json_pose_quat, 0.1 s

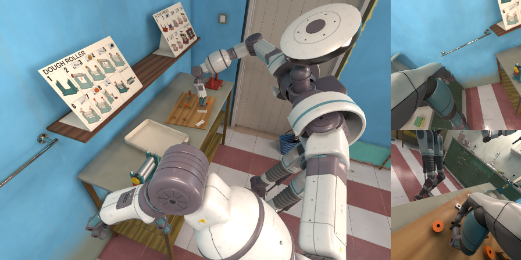R 476 -596 821, 0 0 -100, -14 99 0, 5, tips 24 38 133, 27 73 136, 9 54 86. L 656 565 1295, 0 0 -100, -100 0 0, 119, tips 21 14 152, 30 -130 154, 6 -130 154. Base. Camera 516 785 1796, 1 -75 -67, -100 -1 0
{"right": {"position": [0.476, -0.596, 0.821], "rotation": [0.001, 0.069, -0.998, -0.002], "gripper": 0.005, "thumb": [0.024, 0.038, 0.133], "index": [0.027, 0.073, 0.136], "middle": [0.009, 0.054, 0.086]}, "left": {"position": [0.656, 0.565, 1.295], "rotation": [0.000, 0.707, -0.707, 0.000], "gripper": 0.119, "thumb": [0.021, 0.014, 0.152], "index": [0.030, -0.130, 0.154], "middle": [0.006, -0.130, 0.154]}, "base": [0.000, 0.000, 0.000]}

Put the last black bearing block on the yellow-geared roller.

{"right": {"position": [0.476, -0.595, 0.821], "gripper": 0.000, "thumb": [0.025, 0.046, 0.130], "index": [0.028, 0.066, 0.132], "middle": [0.009, 0.054, 0.084]}, "left": {"rotation": [0.001, 0.707, -0.707, 0.001]}}
